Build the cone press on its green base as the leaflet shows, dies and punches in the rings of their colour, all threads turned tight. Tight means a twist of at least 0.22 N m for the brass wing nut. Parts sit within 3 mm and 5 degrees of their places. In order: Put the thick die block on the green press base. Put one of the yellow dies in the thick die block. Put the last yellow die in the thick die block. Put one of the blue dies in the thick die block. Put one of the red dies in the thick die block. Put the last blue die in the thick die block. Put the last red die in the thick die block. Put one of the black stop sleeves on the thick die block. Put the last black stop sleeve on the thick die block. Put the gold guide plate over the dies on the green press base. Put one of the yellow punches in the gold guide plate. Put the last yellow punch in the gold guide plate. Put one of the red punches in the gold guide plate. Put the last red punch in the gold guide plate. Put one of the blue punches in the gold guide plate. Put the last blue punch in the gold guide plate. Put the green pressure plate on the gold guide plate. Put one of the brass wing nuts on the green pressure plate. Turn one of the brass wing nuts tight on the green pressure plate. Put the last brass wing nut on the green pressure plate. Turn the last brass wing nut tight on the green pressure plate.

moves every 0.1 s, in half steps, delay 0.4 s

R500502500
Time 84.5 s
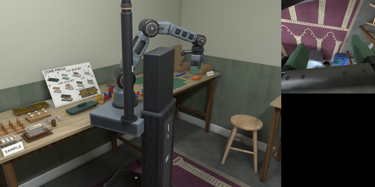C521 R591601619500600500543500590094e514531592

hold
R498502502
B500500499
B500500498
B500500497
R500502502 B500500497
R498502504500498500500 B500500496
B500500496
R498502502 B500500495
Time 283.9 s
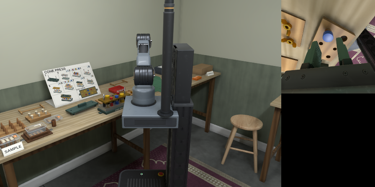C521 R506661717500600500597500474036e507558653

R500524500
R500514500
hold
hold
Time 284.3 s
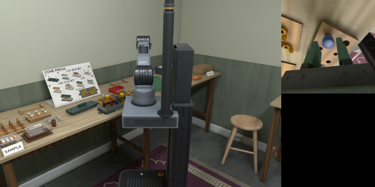C521 R506669717500600500597500474036e507562656

hold
R500502500500500500464
hold
hold
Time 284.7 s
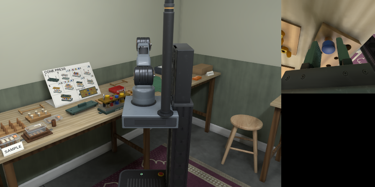C521 R506672717500600500597500474036e507564657

hold
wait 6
R500490500
R501468498
R497442497
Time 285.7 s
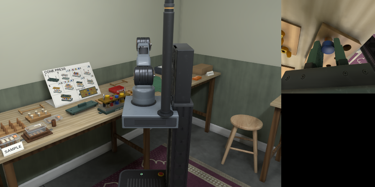C521 R506672717500600500597500474026e507564657

R493424491500502500500
R476410479500508500500
R454402456500512500500
R433406438498514499500
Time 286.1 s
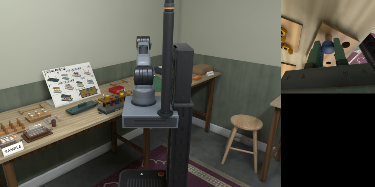C521 R506667717500600500597500474026e507562656

R418420425498516499500
R409438415498518499500
R405454409499518502500
R401468406499520502500
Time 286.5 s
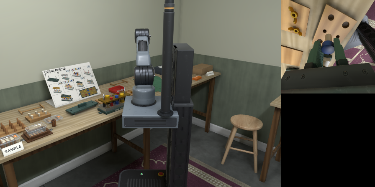C521 R497646709500600501594500467026e503545643

R398482405499520502500
R396496404498518499500
R396510404498518499500
R403530409499516502500
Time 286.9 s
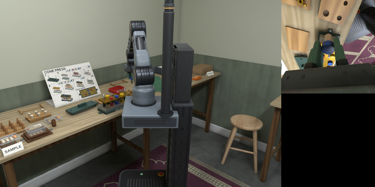C521 R478635691500600501589500455026e496533627

R414554419499514502500
R436564440499510502500
R463564466499506502500
R484548486499504502500
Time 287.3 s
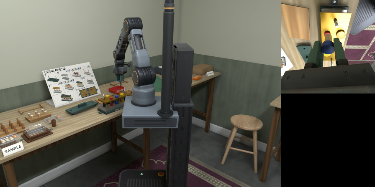C521 R460635673501600501583500445026e491530619

hold
R498506499500500500500
R500502500
hold
